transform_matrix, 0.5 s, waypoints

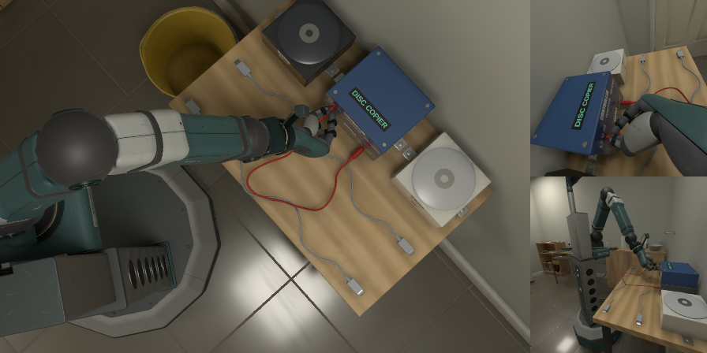R 127 -579 95, 63 -55 -55, -77 -36 -52, 0, tips 14 41 122, 18 55 125, 7 45 63. Base. Camera -87 -404 1373, 9 -2 -100, -20 -98 1
matrix: -0.087 -0.771 0.631 0.127 -0.756 -0.361 -0.545 -0.579 0.648 -0.525 -0.551 0.095; gripper: 0.000; thumb: 0.014 0.041 0.122; index: 0.018 0.055 0.125; middle: 0.007 0.045 0.063
base: 0.000 0.000 0.000

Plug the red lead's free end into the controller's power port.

matrix: -0.098 -0.775 0.625 0.119 -0.758 -0.349 -0.551 -0.562 0.645 -0.528 -0.553 0.092; index: 0.016 0.056 0.124
